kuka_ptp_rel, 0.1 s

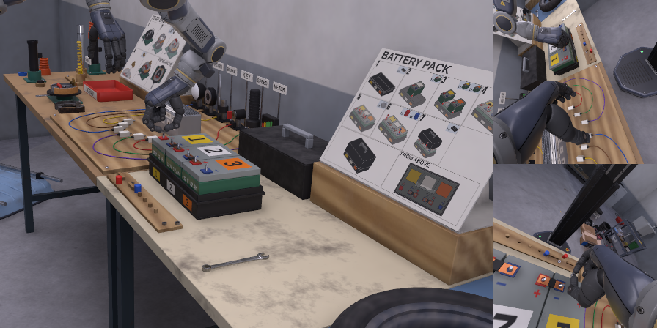R joints 4 82 -125 44 -42 87 41, 461 -69 131, 1 0 -100, -98 21 0, 0, tips 18 35 106, 19 56 108, 7 45 65, -10 41 58, -22 41 52. L joints 68 68 -79 99 85 -88 -47, 420 271 251, -7 25 -97, -25 93 26, 85, tips 15 3 124, 21 -97 125, 4 -97 125, -12 -98 122, -27 -94 107. Torso joints 684. Base. Camera -91 -1344 534, 50 80 -32, 86 -51 6

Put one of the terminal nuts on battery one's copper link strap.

R: PTP_REL {A1 -1.84, A2 -0.62, A3 -0.48, A4 -3.09, A5 -1.34, A6 2.24, A7 -4.67}
L: GRIP(85.2)
